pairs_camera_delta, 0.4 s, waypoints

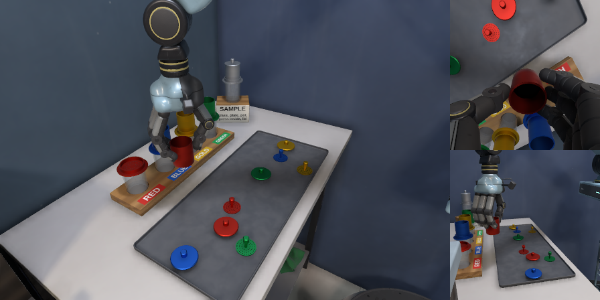R -102 -14 684, 1 84 55, -95 18 -26, 50, tips 0 -34 176, 30 30 177, 0 39 179, -30 29 177. Camera 530, -2 -83 -55

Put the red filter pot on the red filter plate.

position x=-100 y=-17 z=-2 grip=-14 thumb thumb_x=+0 thumb_y=+1 thumb_z=-1 index index_x=+0 index_y=+2 index_z=+0 middle middle_x=+0 middle_y=-7 middle_z=-1 ring ring_x=+0 ring_y=+3 ring_z=+0
